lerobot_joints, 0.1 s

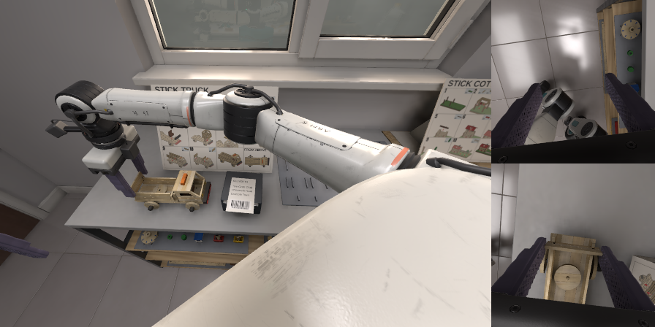R joints 84 -6 -81 51 -100 86 1, 557 79 88, 7 11 -99, 82 -57 0, 73. L joints 103 65 -95 120 -82 94 -70, 380 280 147, -1 1 -100, 82 -57 -1, 86. Torso joints 267. Base. Head -33 49. Camera 136 -43 498, 55 -36 -75, -55 -84 0
{"right_j1.pos": 84.2, "right_j2.pos": -6.0, "right_j3.pos": -81.2, "right_j4.pos": 50.9, "right_j5.pos": -100.3, "right_j6.pos": 85.7, "right_j7.pos": 0.9, "right_grip.pos": 57, "left_j1.pos": 102.7, "left_j2.pos": 64.8, "left_j3.pos": -94.9, "left_j4.pos": 120.3, "left_j5.pos": -81.8, "left_j6.pos": 93.7, "left_j7.pos": -69.6, "left_grip.pos": 68, "t1.pos": 266.9, "forward.pos": 0.0, "left.pos": 0.0, "turn_left.pos": 0.0, "pan.pos": -33.1, "tilt.pos": 48.7}

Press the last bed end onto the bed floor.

{"right_j1.pos": 83.8, "right_j2.pos": -6.0, "right_j3.pos": -81.5, "right_j4.pos": 50.9, "right_j5.pos": -100.5, "right_j6.pos": 85.3, "right_j7.pos": 0.9, "right_grip.pos": 49, "left_j1.pos": 102.7, "left_j2.pos": 64.8, "left_j3.pos": -94.9, "left_j4.pos": 120.3, "left_j5.pos": -81.8, "left_j6.pos": 93.7, "left_j7.pos": -69.6, "left_grip.pos": 68, "t1.pos": 266.9, "forward.pos": 0.0, "left.pos": -0.1, "turn_left.pos": 0.0, "pan.pos": -33.1, "tilt.pos": 48.7}
